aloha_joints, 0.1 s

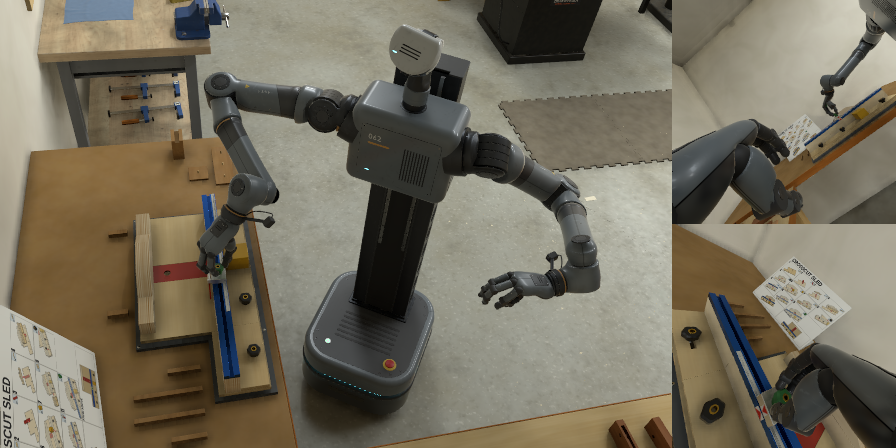R joints 19 90 -34 134 40 -71 86, 516 -320 144, 3 0 -100, 91 -40 3, 18, tips 17 29 123, 25 62 124, 6 66 125, -13 42 57. L joints -36 45 45 127 133 -69 -61, 368 343 206, 38 -55 -74, -43 61 -67, 49, tips 17 -14 123, 27 -79 124, 6 -79 124, -13 -40 67. Torso joints 650. Base. Camera 1444 260 1454, -66 -20 -72, -37 92 8
[-0.635, 0.788, 0.792, 2.223, 2.314, -1.203, -1.071, 0.51, 0.017, -0.014, 0.123, 0.027, -0.079, 0.124, 0.006, -0.079, 0.124, -0.013, -0.040, 0.067, 0.326, 1.569, -0.585, 2.344, 0.697, -1.235, 1.496, 0.19, 0.017, 0.029, 0.123, 0.025, 0.062, 0.124, 0.006, 0.066, 0.125, -0.013, 0.042, 0.057, 0.650, 0.000, 0.000, 0.000]

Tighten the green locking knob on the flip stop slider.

[-0.637, 0.786, 0.792, 2.224, 2.314, -1.203, -1.072, 0.51, 0.017, -0.014, 0.123, 0.026, -0.079, 0.125, 0.006, -0.079, 0.124, -0.013, -0.040, 0.067, 0.508, 1.347, -0.704, 2.282, 0.660, -1.703, 1.839, 0.04, 0.020, 0.057, 0.112, 0.024, 0.047, 0.118, 0.006, 0.048, 0.117, -0.013, 0.041, 0.058, 0.651, 0.000, 0.000, 0.000]
